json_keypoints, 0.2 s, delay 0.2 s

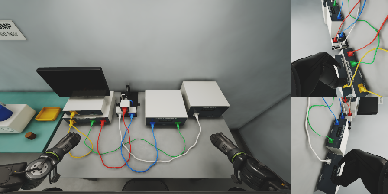R 329 -367 1024, 59 -49 -64, 64 77 0, 21, tips 12 16 104, 12 63 105, 5 36 62, -8 34 55, -18 33 50. L 332 368 1023, 59 49 -64, -64 77 0, 18, tips 13 -18 104, 13 -61 105, 6 -37 62, -8 -34 56, -18 -32 50. Base. Head 0 50. Camera 128 0 1589, 65 0 -76, 0 -100 0
{"right": {"points": [258.9, -308.4, 1100.9, 316.1, -383.1, 1023.6, 342.4, -351.7, 1023.6], "thumb": [12.4, 15.9, 104.0], "index": [12.3, 62.6, 105.2], "middle": [5.0, 36.3, 61.9], "ring": [-8.4, 33.6, 55.3], "little": [-17.9, 32.8, 49.7]}, "left": {"points": [261.7, 309.0, 1100.6, 319.8, 382.6, 1023.3, 344.3, 353.4, 1023.3], "thumb": [12.8, -18.3, 104.4], "index": [12.6, -61.2, 105.2], "middle": [5.6, -36.9, 61.7], "ring": [-8.3, -33.7, 55.6], "little": [-17.5, -32.5, 49.6]}, "base": [0.0, 0.0, 0.000], "head": [-0.001, 0.869]}

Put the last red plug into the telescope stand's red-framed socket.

{"right": {"points": [258.6, -311.9, 1100.8, 315.1, -387.2, 1023.6, 341.6, -356.2, 1023.6], "thumb": [12.5, 15.9, 104.7], "index": [12.0, 62.4, 105.2], "middle": [4.8, 36.5, 61.8], "ring": [-8.9, 33.8, 54.6], "little": [-17.1, 32.5, 49.3]}, "left": {"points": [261.9, 309.1, 1100.6, 320.1, 382.5, 1023.2, 344.4, 353.5, 1023.3], "thumb": [12.6, -18.3, 104.4], "index": [12.5, -60.8, 105.2], "middle": [5.6, -37.0, 61.9], "ring": [-8.3, -34.0, 55.1], "little": [-18.1, -32.6, 49.3]}, "base": [0.0, -0.1, 0.000]}
